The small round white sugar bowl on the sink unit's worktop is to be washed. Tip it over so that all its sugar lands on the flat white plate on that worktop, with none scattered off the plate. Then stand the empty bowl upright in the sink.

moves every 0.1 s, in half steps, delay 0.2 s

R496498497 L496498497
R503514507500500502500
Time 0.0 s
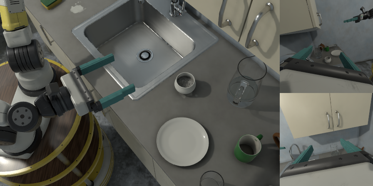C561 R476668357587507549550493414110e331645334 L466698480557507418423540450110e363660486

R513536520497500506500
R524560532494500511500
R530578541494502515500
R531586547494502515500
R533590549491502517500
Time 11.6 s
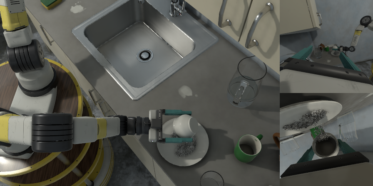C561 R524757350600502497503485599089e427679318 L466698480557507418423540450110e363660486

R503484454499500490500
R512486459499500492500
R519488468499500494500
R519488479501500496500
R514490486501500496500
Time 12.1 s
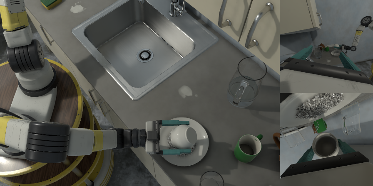C561 R525753340600493498501486599089e425681313 L466698480557507418423540450110e363660486

R507492493
hold
hold
hold
R498496500507500505500
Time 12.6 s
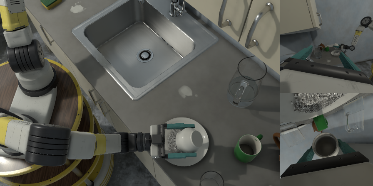C561 R528752337600491498501486599089e425681312 L466698480557507418423540450110e363660486

R498496500517500511500
R495498503528498518500
R495498509537498524500
R493498521548500529500
R493500531556504533500
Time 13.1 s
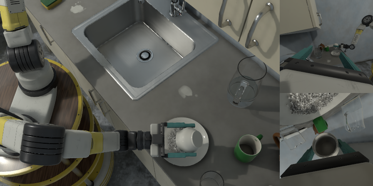C561 R528752338600502498503470595089e420675311 L466698480557507418423540450110e363660486

R491500545557506535500
R487502559559508537500
R483504572559510537500
R481504584559512535500
R482502594557516535500
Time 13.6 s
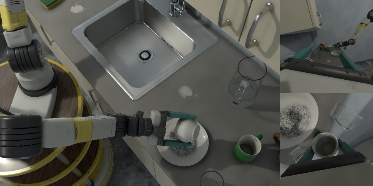C561 R526753353593538503528426562089e411665315 L466698480557507418423540450110e363660486

R479504600554518534500e506488539
R478504604548518531500e512492542
R478504604544518529500
R478504604543520527500
R479504602539520526500
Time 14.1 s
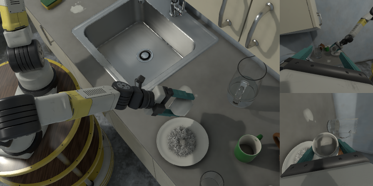C561 R521754378580559513556420519089e412661327 L466698480557507418423540450110e363660486

R479504602535520523500
R478504604535520523500
R478506604533520523500
R481506602531520521500e540530532
R480506604532522519500
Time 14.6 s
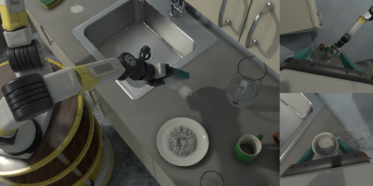C561 R517756408567571522574436479089e418664339 L466698480557507418423540450110e363660486

R480506604532522519500
R480506604534522517500
R480508604534522517500
R481514602534524519500
R481520600534526519500
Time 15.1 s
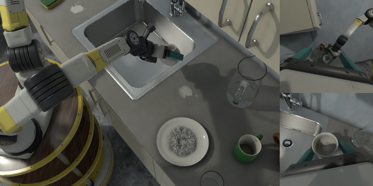C561 R512759438559574531575462446089e427672351 L466698480557507418423540450110e363660486

R482528596534526519500
R482536592531524521500
R484554579522516515500
R486570565513506508500
R491586545
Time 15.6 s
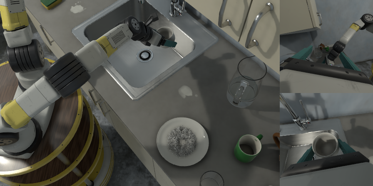C561 R508770467553575540563497423089e434683368 L466698480557507418423540450110e363660485

R494596525
R497600510
R496602501
R496598497
R498592498
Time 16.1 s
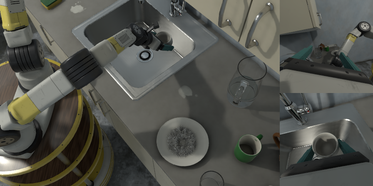C561 R507794475552574542563500422089e440698379 L466698480557507418423540450110e363660485

R498572498
R497552495
R497536495
R498528498
R498524498
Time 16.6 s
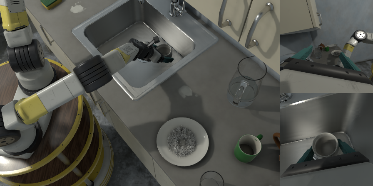C561 R506815475552574542563500422089e444711382 L466698480557507418423540450110e363660485

R498522498
R496522497
R496520499
R498510500
R496504497
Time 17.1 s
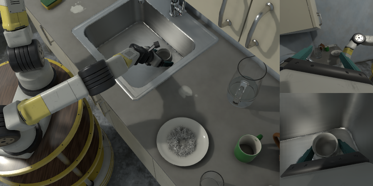C561 R507823475552574542563500422089e445717382 L466698480557507418423540450110e363660485

hold
hold
R496500497
R496498497500500500521
R496496497
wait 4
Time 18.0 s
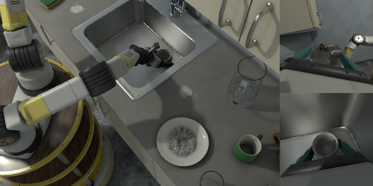C561 R507823475552574542563500422095e446717382 L466698480557507418423540450110e363660486

R496494497
R491476493
R484452485
R479426481
R477410478
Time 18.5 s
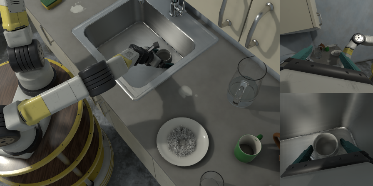C561 R505819474552574542563500422110e445712380 L466698480557507418423540450110e363660486

R477402480
R478400483e469422477
R480398485e467426477
R482402485
R485420490
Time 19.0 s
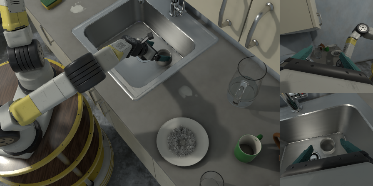C561 R499791469552574542563500422110e437690373 L466698480556507418423540450110e363660486

R491440493
R495468495
hold
hold
hold
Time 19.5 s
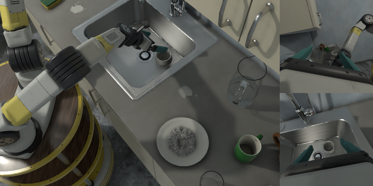C561 R498778467552574542563500422110e432681370 L466698480557507418423540450110e363660486

R496498499
hold
hold
hold
R498498498
hold
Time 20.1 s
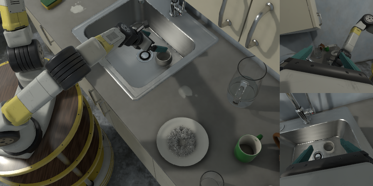C561 R497778467552574542563500422110e432681370 L466698480557507418423540450110e363660486

hold
hold
hold
hold
hold
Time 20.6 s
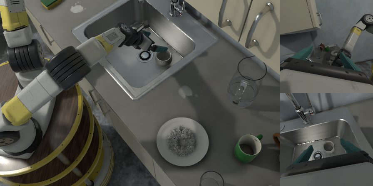C561 R498778467552574542563500422110e432681370 L466698480557507418423540450110e363660486

done
